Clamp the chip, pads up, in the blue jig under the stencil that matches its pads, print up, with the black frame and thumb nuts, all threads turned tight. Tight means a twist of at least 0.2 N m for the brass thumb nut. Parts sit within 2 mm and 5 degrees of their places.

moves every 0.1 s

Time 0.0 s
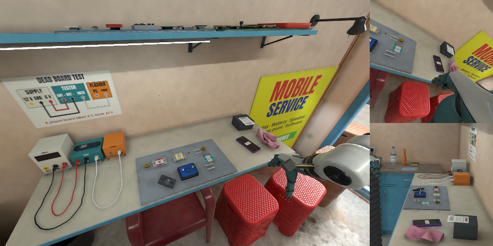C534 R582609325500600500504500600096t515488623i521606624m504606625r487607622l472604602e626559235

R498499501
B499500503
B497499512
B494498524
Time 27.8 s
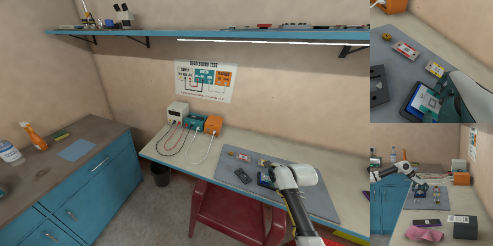C534 R603655354489599504539500592028t517518607i516577608m506544566r490542559l478541553e582626253

R499506500
hold
R499500499
hold
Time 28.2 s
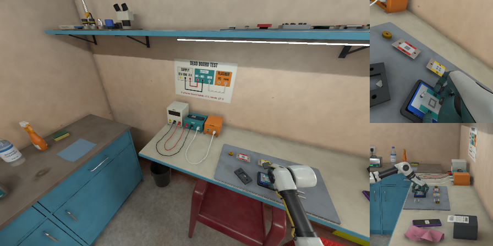C534 R603657354489599504539500592028t517518607i516577608m506544566r490542559l478541553e582627253

hold
Rt499503499i500497499
Rt500501500i500499500
Rt500499500i500501500
Rt499496502i499503503
Rt499495504i499503505
Rt499495504i499504504m500499503r500500502l500499502
Ri500503503m500499504l501498503
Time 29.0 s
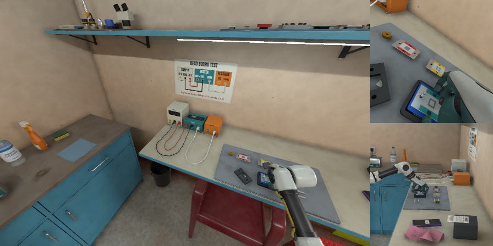C534 R603657354489599504539500592033t516514610i515579611m506544566r490542559l478541554e582627253

R499500500500500500500t499498502i500503502
Rt499498502i500503502m500500502r500500502l500500502
hold
R499500499r500499501
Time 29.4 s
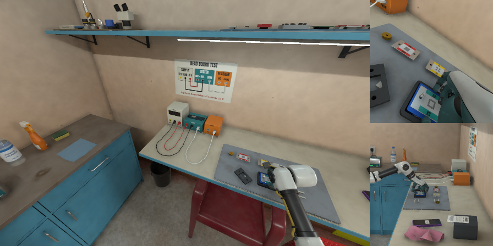C534 R603656354490599505539500592036t515512611i515583614m506543570r490542562l478540557e582627253

R499492499t500498501i500500499
R499483499t500498501i500499499
R499475500m500500502r500499502l501500501
R499475499t500501500m500500503r500500502l500500501
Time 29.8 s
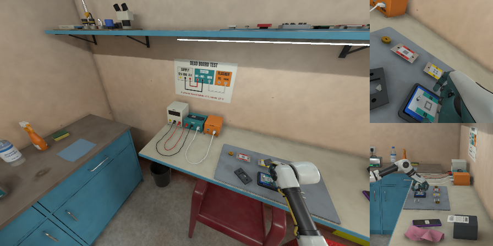C534 R603652354489599504539500592037t515511613i515582613m506543570r490541562l478540557e584625253

R498483499t500501499l500500501
Rm500500502r500500502l500500501
hold
hold
Rl500499501
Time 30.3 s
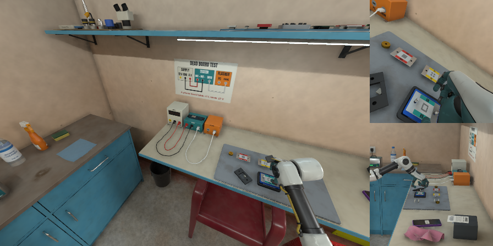C534 R603647354489599504539500592036t515512612i515582613m506543574r491540566l478540559e585625254

R498498500t500501500i500499500
R490498502500505499500t500500499i500499499
R479499505500510497500
R469499507500518495500
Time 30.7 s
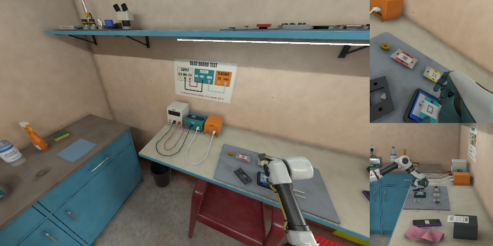C534 R598647356492600505549499587035t515512611i515581612m506543574r491540566l478539559e578627257

R465498508501524494500
R463499508502528494500
R464499508502529494500
R466501507502527494500
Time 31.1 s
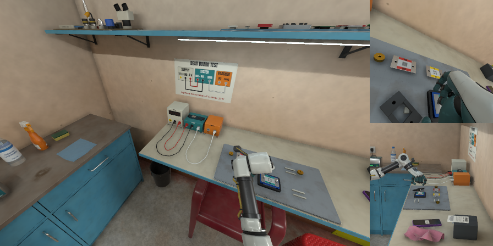C535 R584647359503600509579492561035t515512611i515581612m506543574r491540566l478539559e550631266

R468503507503524494500
R474506506503517496500
R482508503502511497500
R492505501
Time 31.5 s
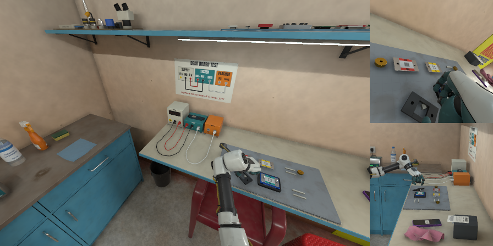C535 R576650361511599511590486542035t515512611i515581612m506543574r491540566l478539559e535629270

R497502500500502500500
hold
hold
R498505498501500500500
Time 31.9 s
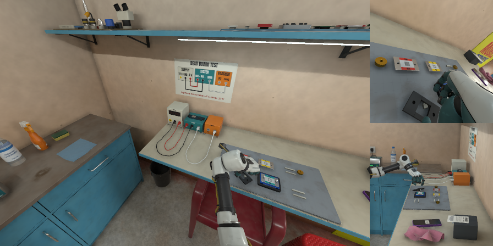C535 R575651362511599510590486541035t515512611i515581612m506543574r491540566l478539559e534629270

R497511498
R497515498
R499514500
R500512500
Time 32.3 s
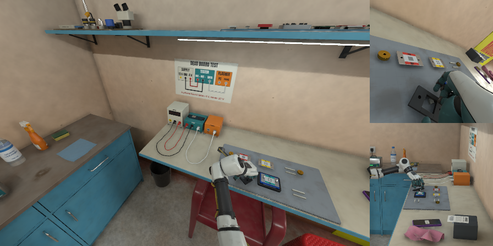C534 R575658362511599511590485540035t515512611i515581612m506543574r491540566l478539559e534630268

R500508500
R500503500
R499500499
hold
Rt500500501
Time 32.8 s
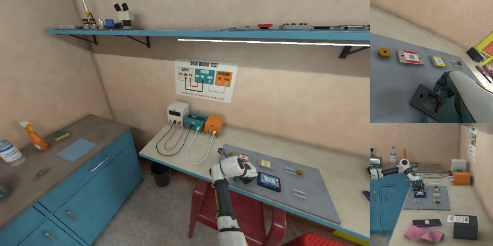C534 R575659362511599511590486540035t515512610i515581612m506543574r491540566l478539559e535630268

Rt501505496i501495495
R499502499
R499504500i501496497
R499502499t501504499i500502500
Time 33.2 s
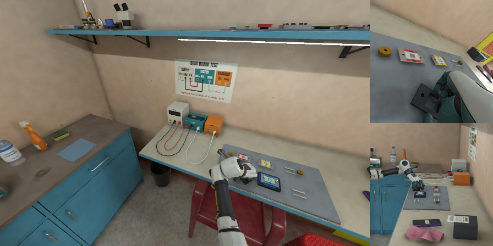C534 R575661362511599511590486540028t516517607i516577608m506543574r491540566l478539559e535630268

R499500499t501505500
hold
hold
R500490500t500501500i500497500
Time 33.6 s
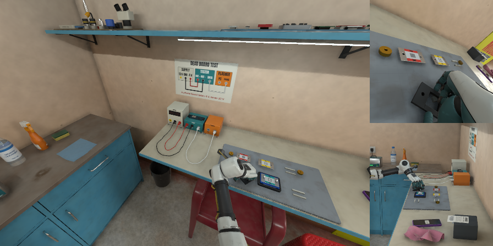C534 R575661362511599511590486540026t516520606i516579608m506543574r491540566l478539559e535630268

R501480499500499500500t500504499i501493499m500500498r500500498l501501498
R508470498499493500500t500507498i501490497m500500497r500500497
R516467495497486501500t500509498i501491497m500500497l501501497
R526474492496480503500t501508498i501493498m500500497r500500497
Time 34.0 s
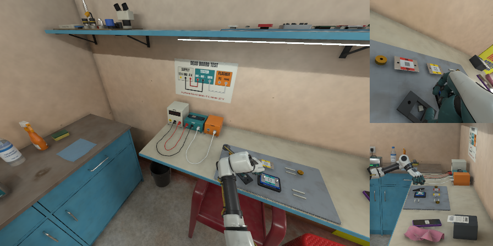C535 R580649360508599510584488553013t516528605i517568605m506543571r491540563l479540557e539630268

R533486490495476504500t500497501i500497502m500500503r499500503l500499502
R536494490495474504500t501497502i500498503l500499503
R536496491495473504500t500498502i500497502
R534499491496475504500t500502501i500496501r500500501
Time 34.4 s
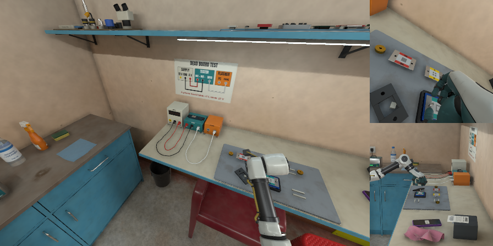C534 R595648356500600503558498581012t517527606i518565608m506543574r490540566l479539559e561631263

R531501491497478504500t500504500i500495500
R523505492499485504500t501505500i501495500
R514508495500491503500i501494500
R506506497t500503500i501495500
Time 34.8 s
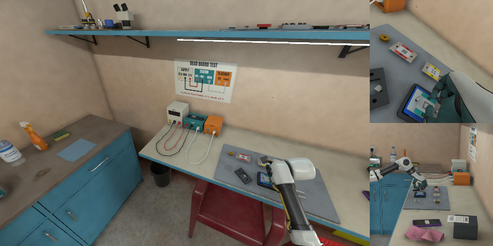C534 R603650354495600501541502591005t518531607i518560608m506543574r490540566l479539559e580626257

R501501499500499500500t500502500i501495500
Rt500503500i501495500
R499498500500500500500t500503500i500495500
Rt500504500
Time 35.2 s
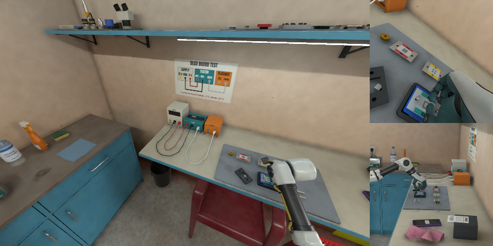C534 R604651354495600500540502591000t518535607i519553608m506543574r490540566l479539559e581626256

R498498499t500496500i499509500
R493492501500502499500t499484500i497523500
R486486503501505498500t497477505i497524504
R474488506502514496500t497483504i497519503
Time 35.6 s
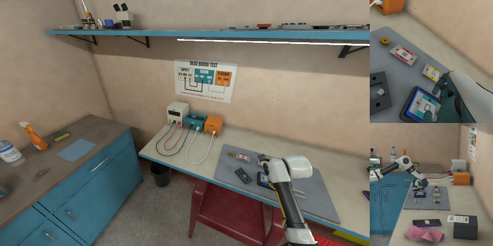C534 R600648355497600502546500589026t516518610i516575611m506543574r490540566l479539559e577627258

R465495508503523494500t498491503
R460498509504529493500
R461499509505530493500
R463501508506529494500
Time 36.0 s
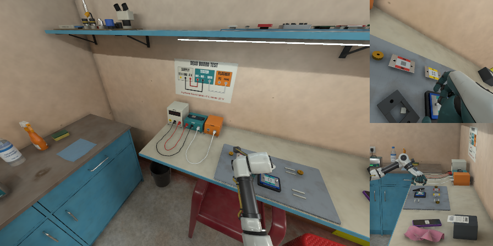C535 R587647358506600507574491567034t515513611i515581612m506543574r490540566l479539559e550631266

R466504507506526495500
R474506506505519496500
R481509504503512497500
R490506501502506498500
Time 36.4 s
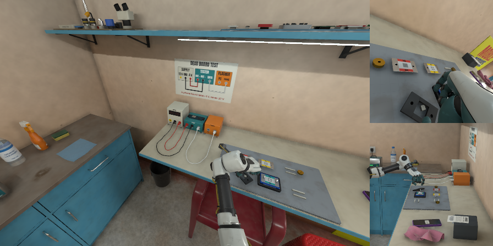C535 R576651362515598511590482541034t515513611i515581612m506543574r490540566l479539559e535629269

hold
hold
hold
R499505499500500502500
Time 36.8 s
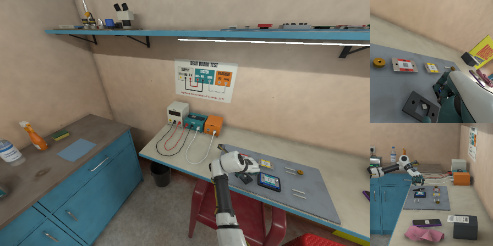C535 R575651362515598512590482540034t515513611i515581612m506543574r490540566l479539559e533629269

R498512499500500503500
R498515499500500503500
R499514500
R500512500500500501500
